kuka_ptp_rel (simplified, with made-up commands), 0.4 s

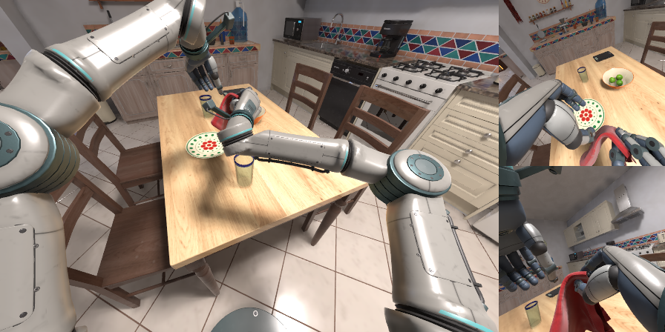R joints 106 25 88 100 -138 -98 172, 670 21 327, 86 39 -32, 50 -71 50, 0, tips 17 44 119, 21 58 122, 4 58 122, -12 54 120, -28 55 107. L joints 135 14 61 52 85 84 -137, 698 82 358, 17 -31 -94, -88 -47 0, 45, tips 15 -18 122, 21 -78 123, 4 -78 123, -13 -78 119, -28 -80 107. Torso joints 649. Camera 133 -3 540, 73 -3 -69, -4 -100 0

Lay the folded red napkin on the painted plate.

R: PTP_REL {A1 2.28, A2 2.42, A3 -0.64, A4 0.69, A5 1.82, A6 6.04, A7 -7.36}
R: GRIP(0.3)
L: PTP_REL {A1 3.72, A2 7.37, A3 0.55, A4 8.24, A5 -0.73, A6 -2.04, A7 4.03}
L: GRIP(45.0)
